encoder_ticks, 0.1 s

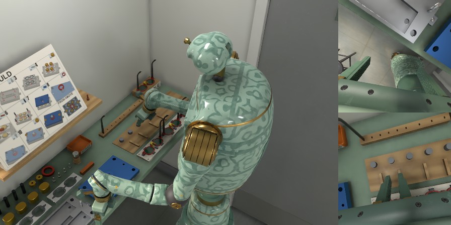R joints -1 9 -6 110 29 -102 59, 411 -278 936, 39 -14 -91, -34 -94 0, 17. L joints 10 -5 9 97 41 -131 38, 387 263 910, 0 0 -100, 0 -100 0, 110. Torso joints 499. Base. Camera -93 1138 2321, 18 -73 -66, -97 -26 1
2042,2151,1981,3299,2384,884,2722,17,2161,1988,2150,3150,2517,554,2481,110,499,0,0,2048

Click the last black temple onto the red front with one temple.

2137,2137,1948,3191,2366,903,2732,17,2161,1988,2150,3149,2517,555,2480,110,499,0,0,2048
